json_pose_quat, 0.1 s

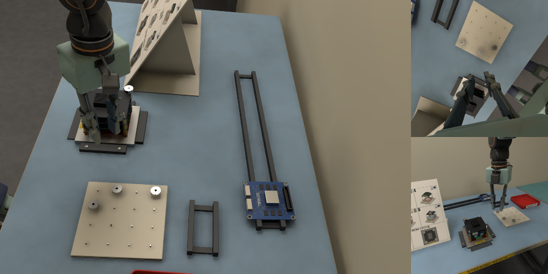R 442 15 130, 0 -1 -100, -73 -68 1, 28. Base. Camera 585 -499 675, 6 68 -73, 100 1 9
{"arm": {"position": [0.442, 0.015, 0.130], "rotation": [0.004, 0.917, -0.400, 0.001], "gripper": 0.028}, "base": [0.000, 0.000, 0.000]}

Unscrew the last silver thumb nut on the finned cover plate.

{"arm": {"position": [0.447, 0.051, 0.130], "rotation": [0.002, 0.816, -0.578, 0.001]}}
